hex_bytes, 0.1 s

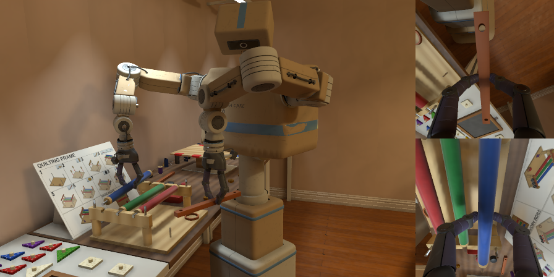R -303 397 1232, 3 100 8, -93 0 38, 21, tips 0 -17 145, 0 20 146. L 11 364 974, 0 100 0, 62 0 -79, 13, tips 0 14 145, 0 -15 146. Base. Camera 548, -1 18 98, 100 3 0

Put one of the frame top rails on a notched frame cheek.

80F801841800800800F3A8007FF80D8007FF7F3800800800800800800FFF800800800800800800800800800
